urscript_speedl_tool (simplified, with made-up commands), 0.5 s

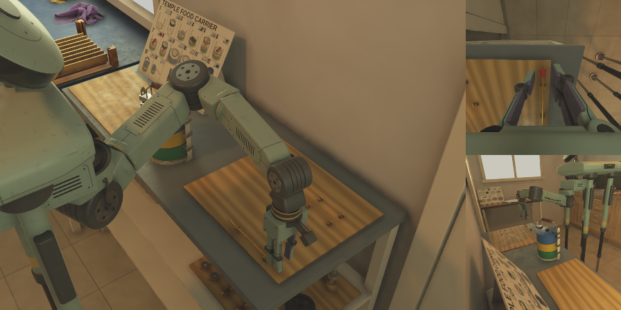R 111 885 718, 0 100 0, -80 0 -60, 31. Base. Camera 1742, 0 63 78, 100 0 0

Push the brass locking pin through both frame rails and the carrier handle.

speedl(in_tool([-0.001, -0.002, 0.074, 0.00, 0.00, 0.02]), a=5)
rq_move(189)
set_base([0.000, 0.000, 0.000])
